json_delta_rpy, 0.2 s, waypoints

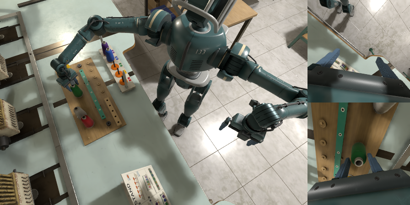R 479 -570 110, 0 0 -100, 100 0 0, 52. L 362 359 385, 0 0 -100, 0 100 0, 110. Base. Camera 724 168 1068, -40 -22 -89, -53 85 3

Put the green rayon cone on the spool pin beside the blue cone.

{"right": {"position": {"x": 0.0, "y": 0.1, "z": -0.1}, "rotation": {"roll": 0.1, "pitch": 0.1, "yaw": 0.0}, "grip": 0.45}, "base": {"forward": -0.2, "left": -0.2, "turn_left": 0.0}}
